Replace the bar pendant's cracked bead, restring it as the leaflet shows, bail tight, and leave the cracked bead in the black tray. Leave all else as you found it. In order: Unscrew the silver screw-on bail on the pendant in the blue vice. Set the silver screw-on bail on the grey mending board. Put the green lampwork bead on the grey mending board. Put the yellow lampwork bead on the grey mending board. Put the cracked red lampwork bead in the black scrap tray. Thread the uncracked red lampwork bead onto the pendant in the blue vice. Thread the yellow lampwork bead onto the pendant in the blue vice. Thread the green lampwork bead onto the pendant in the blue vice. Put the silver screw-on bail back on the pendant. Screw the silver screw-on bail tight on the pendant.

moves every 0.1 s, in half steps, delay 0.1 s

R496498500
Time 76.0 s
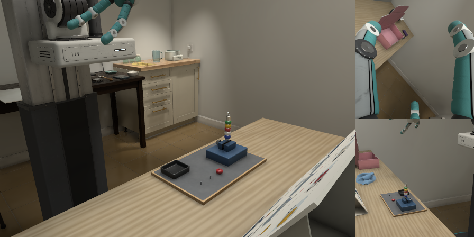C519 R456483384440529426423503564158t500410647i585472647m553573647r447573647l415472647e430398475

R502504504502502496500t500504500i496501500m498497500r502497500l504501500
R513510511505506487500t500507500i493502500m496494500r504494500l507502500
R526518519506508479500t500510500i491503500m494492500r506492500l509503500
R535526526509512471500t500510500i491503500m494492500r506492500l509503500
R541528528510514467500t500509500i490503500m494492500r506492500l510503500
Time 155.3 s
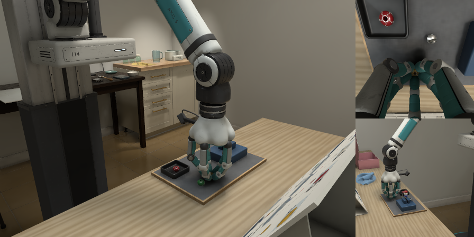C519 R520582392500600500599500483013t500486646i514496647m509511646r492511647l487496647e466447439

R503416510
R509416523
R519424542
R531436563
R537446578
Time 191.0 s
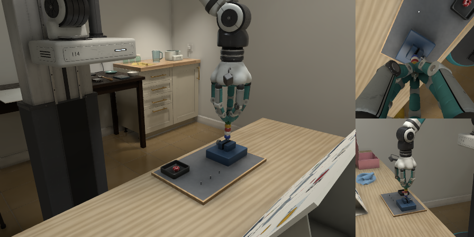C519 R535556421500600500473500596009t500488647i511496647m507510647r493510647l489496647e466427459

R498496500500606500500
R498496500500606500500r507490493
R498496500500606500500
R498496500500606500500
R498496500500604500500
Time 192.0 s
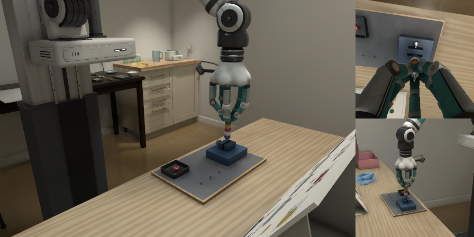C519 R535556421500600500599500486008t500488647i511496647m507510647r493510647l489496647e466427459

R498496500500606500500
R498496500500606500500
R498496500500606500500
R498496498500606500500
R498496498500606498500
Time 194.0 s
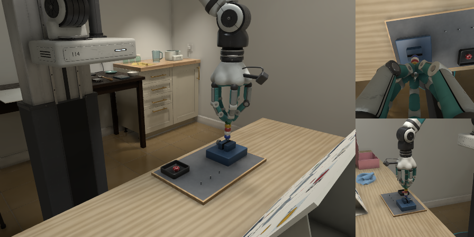C519 R535556421500600500404500530009t500488647i511497647m507510647r492510647l489496647e466427459

R496496500500498500500t500499500i501500500m500501500r499500500l499500500
R496496500500496500500r500501500
R498498500500490500500m500501500r500501500
R498498500500458500500t500500499i500500499m501501500r500501500l500500499
R496498500500420500500t500498499i502500499m502502499r499502499l498500499
R496498500500400500500t500494499i506498499m504504499r497505499l493498499
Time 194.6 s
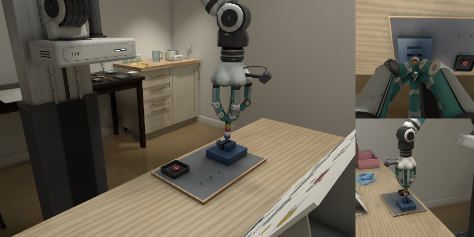C519 R535556421500600500400500507013t500486647i513496647m508512647r491511647l487496647e467428459

R498498498502396500500t500493500m503503500r498504500
R498498498502394500500t500497500i504498500l496499500
R498498498500394498500i501499500m500501500l499500500
R496498500500396498500l501500500
R496496500500396500500
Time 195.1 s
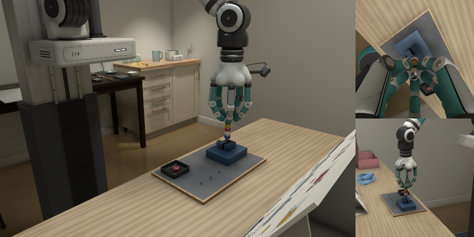C519 R535556421500600500439500421022t500481646i518494646m511515647r489515647l481494647e466427459

R498496500500394500500
R500498500500394500500
R498498500500394500500
R496498500500394500500
R496498498500396500500
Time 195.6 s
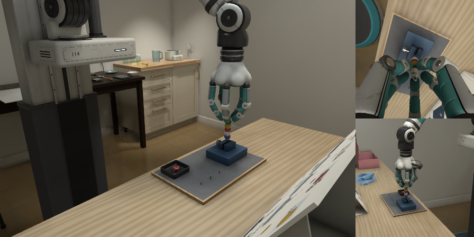C519 R535556422500600500533500406022t500481646i518494646m511515646r489515647l482494647e466427459

R498498498500396500500
R498498500500394500500
R498498500500394500500
R498498500500394500500
R498498500500394500500
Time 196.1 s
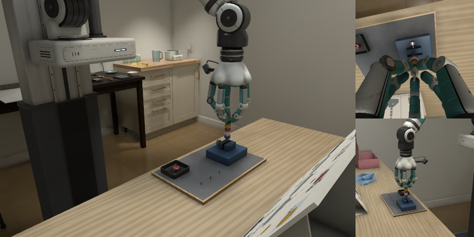C519 R535556421500600500597500475022t500481646i518494646m511515646r489515647l482494647e466427459

R496498500500396500500
R496498498500396500500
R498498498500394500500
R498498500500394500500
R496498500500394500500
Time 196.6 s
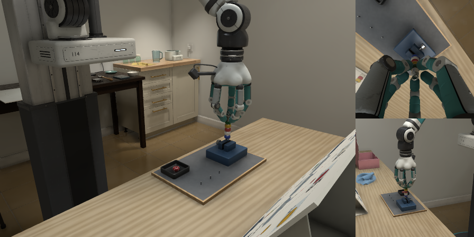C519 R535556421500600500574500568022t500481646i518494646m511515646r489515647l482494647e466427459

R496496500500394500500
R498496500500396500500
R498498500500396500500
R496498500500394500500
R496498500500394500500
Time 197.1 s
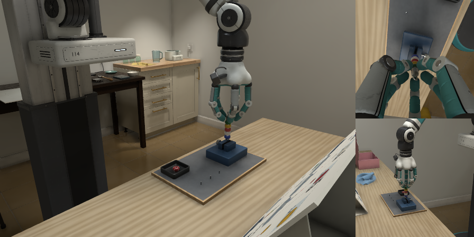C519 R535556421500600500484500599022t500481646i518494646m511515646r489515647l482494647e466428459

R498498500500394498500
R498498498500414498500
R498498498500456500500
hold
hold
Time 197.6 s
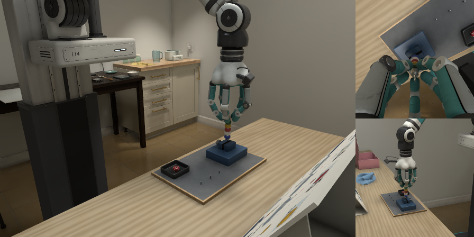C519 R535556421500600500424500566022t500481646i518494646m511515646r489515647l482494647e466427459

hold
Rt500502500i498501500m499498500r502497499l503501500
R496496500500502500500t500504500i496501500m498496500r503495499l505502500
Rr503496500
R496498500500502500500t500504500i495502500m497496500r503496500l505502500
Rt500504500i495502500m497496500r503496500l505502500
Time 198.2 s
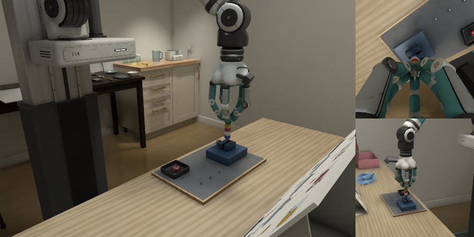C519 R535556421500600500425500566014t500485646i515495647m509512646r492511647l486496647e466427459

R498498498500508500500t500504500i495502500m497496500r503496500l505502500
R498498498500546498500t500500499i499500499m499499499r501499499l502501499
R496500500500584498500t500503498i495502496m496495496r504494496l507502496
R496500500500602500500t500506496i490503493m493492493r506490492l511502492
R498498498500606500500t500508496i488505493m492490493r507488492l514503491
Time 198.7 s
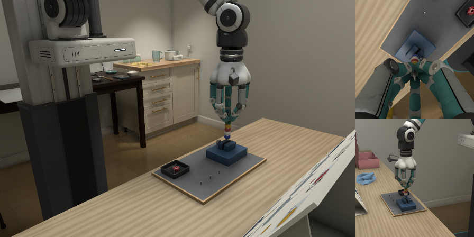C519 R535556422500600500460500591010t500487646i512496646m508510646r493510647l488497647e466427459

R498498498500606500500r507489493
R498496498500606500500i489504494r507490493
R496498498500606500500
R496498500500606500500
R496498500500606500500
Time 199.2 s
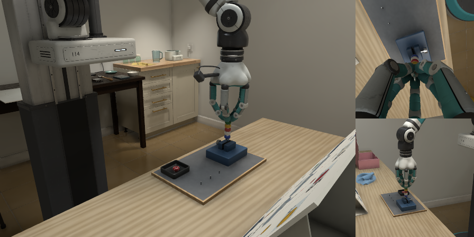C519 R535556421500600500555500584008t500488646i512496646m507509646r494510646l489497647e466427459

R496498500500606500500
R496498500500606500500
R496498500500606500500
R496498500500606500500
R496498500500606500500
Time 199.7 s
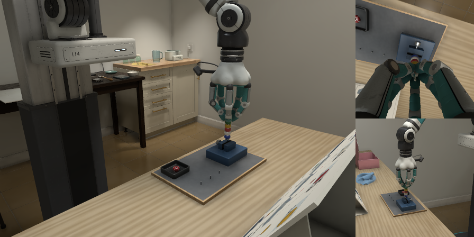C519 R535556421500600500600500499008t500488646i512496646m507509646r494510646l489497647e466427459

R496498500500604500500
R496498500500604500500
R496498500500606500500
R498498500500606498500m492491493r506489493
R498498500500606498500
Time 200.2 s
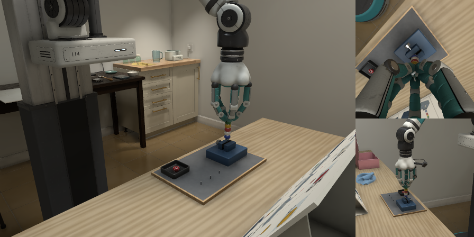C519 R535556421500600500554500416008t500488646i512496646m507509646r494510646l489497647e467428459

R498498500500606500500
R498498500500606500500
R498498500500606500500
R498498500500606500500
R498498500500606500500
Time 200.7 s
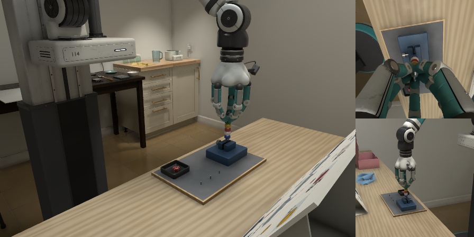C519 R535556421500600500459500409008t500488646i512496646m507509646r493509646l489497647e467428459

R498498500500606498500
R498498500500606498500
R498498500500606500500
R498498500500606500500
R498498500500604500500
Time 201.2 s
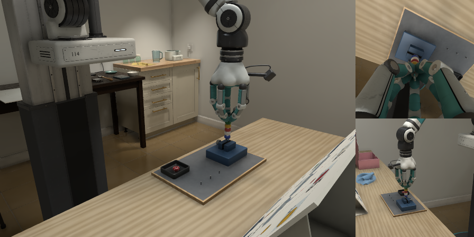C519 R535557421500600500401500484008t500488646i512496646m507509646r493509646l489497647e466428459

R498498500500578500500
R498498500500536500500
hold
Rt500505497i493502496m495495496r504492495l509501495
hold
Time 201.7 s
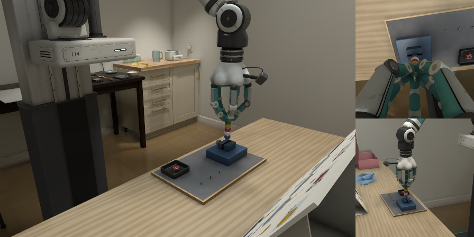C519 R535556422500600500404500529008t500488646i512496646m507509646r493509646l489496647e466428459

Rt500502499i497501498m497497498r502496498l504501498
Rt500501500i499500500m500499500r501500500l500501500
R498498498500496500500t500499500i500500499m500500499r500501500l499500500
R498498498500494500500i501500500m500500499r499500500
R498498500500468500500t500499499m500500499r499500499l500499499
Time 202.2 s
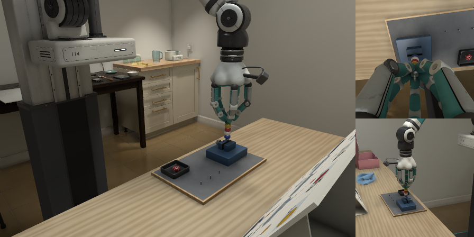C519 R535556421500600500404500527011t500486646i513496646m508511646r492511647l487496647e467428459

R496498500500426500500t500498500i502499500m501501500r499501499l499499499
R496498500500400498500t500496500i503499500m502503500r498503499l496499499
R498498498500394498500t500497500m502503500l497499500
R498496498500394500500i502499500r498503500l496499500
R498498500500392500500t500499500
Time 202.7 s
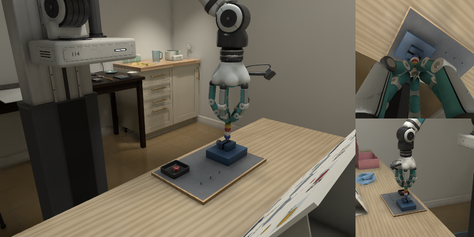C519 R535556421500600500412500453018t500483646i516495646m510514646r490513646l484495646e466427459

R496498500500392500500i501499500
R496498500500394500500t500499501
R498498500500394500500
R498498500500392500500m501501500
R498498498500392500500
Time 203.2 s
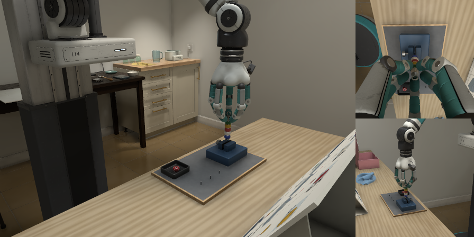C519 R535556422500600500492500400020t500481647i517494646m510514646r489514646l482494646e466427459

R498498498502392500500
R496498500502394500500
R496498500500394500500
R498498500500392500500
R498498500500392500500
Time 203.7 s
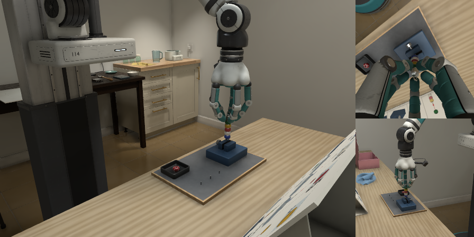C519 R535556421500600500580500440021t500481647i517494646m511515646r489514646l482494646e466427459

R496498500500394500500
R496498500500394500500
R498496498500392500500
R498498498500392500500
R498498500500394500500
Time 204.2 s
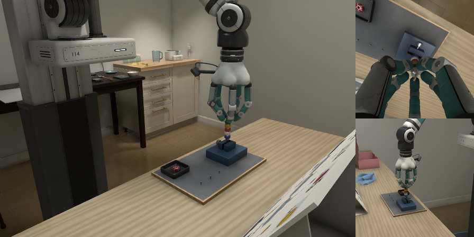C519 R535556421500600500593500536021t500481647i517494646m511515646r489514646l482494646e466428459

R496498500500394500500
R496498500500392500500
R498498500500392500500
R498498500500392500500
R498498500500394500500
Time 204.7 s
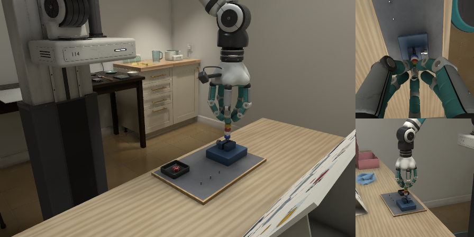C519 R535556421500600500520500598021t500481647i517494646m511515646r489514646l482494646e467428459

R496498498502422500500
R496496498502464498500
hold
R498498500
hold
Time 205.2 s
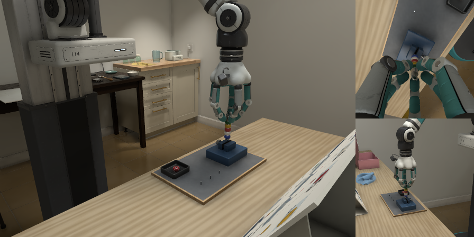C519 R535556421500600500474500597021t500481647i517494646m511515646r489514646l482494646e466427459

Rt500504500i497501500m498498500r502498500l503501500
Rt500505500i496502500m498497500r503497500l504501500
R496498500500502500500t500505500m498497500
Rt500505500i496502500m497496500r503496500l504501500
Rt500505500i496501500m497496500r502496500l504501500
R498498500500502500500t500500499i495501500m497496500r502496500l504501500
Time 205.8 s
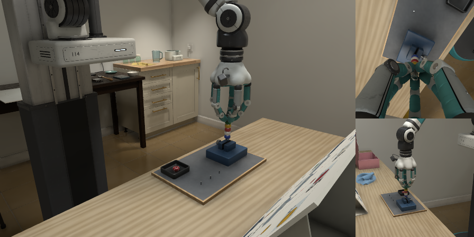C519 R535556421500600500475500597013t500487647i513496646m509512646r492512646l486495646e466427459

R498498500500528500500i499500500r500500499l500501500
R498498500500568500500t500506497i495502497m497496497r503495497l504501497
R498498500500594500500t500510496i491504493m495493494r506492494l509503494
R498498500500602500500t500512495i487505492m492491492r508489493l513503493
R498498500500604500500m492491493r507489493
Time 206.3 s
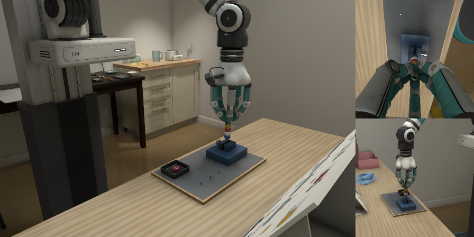C519 R535556421500600500518500598009t500488647i512496647m508510647r493510646l488497646e466427459

R498498500500602500500t500510495l511501494
R498496500500602500500
R498498500500602500500
R498498500500602500500
R498496500500602500500
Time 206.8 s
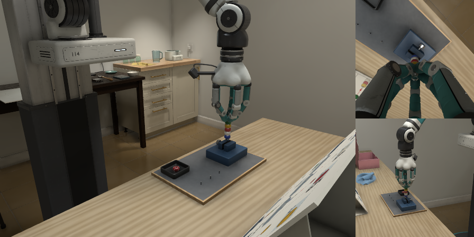C519 R535557421500600500591500542008t500488647i511496646m508510646r493510646l488497646e467428459

R498498500500604500500
R498498500500604500500
R498498500500602500500i489506493r506489493l512500494
R496498500500602498500
R496496500500602498500
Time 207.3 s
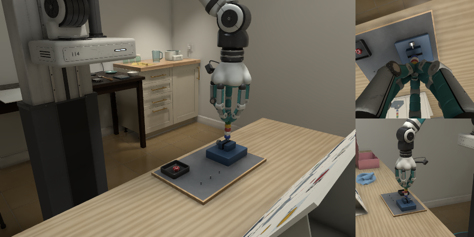C519 R535557422499600500586501449008t500488647i511496646m507509646r493510646l488497646e467428459

R498498498500602500500
R498498498500602500500
R496498500500604500500
R496498500500604500500
R496498500500602500500
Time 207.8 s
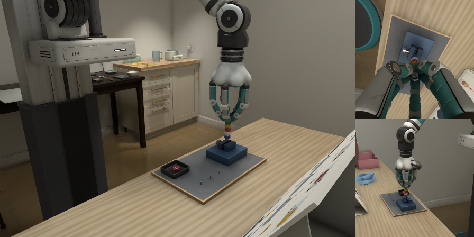C519 R535557422500600500507500400008t500489647i511496646m508510646r493510646l488497646e467428459

R496498500500602498500m491492494r505488493l512499494
R496498500500602498500
R496498500500602500500
R498498498500604500500i489508493m489493493r504487493
R498498498500604500500
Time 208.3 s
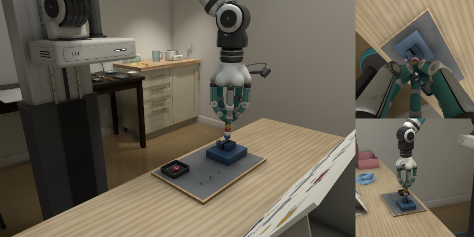C519 R535557422500600500423500437008t500489647i511495646m509509647r494511646l489496646e466427459

R496496500500602500500
R496498500500602500500
R496498500500588500500i490509492r503487493l511500494
R496498500500548500500
Ri490510493m488495493r502486493
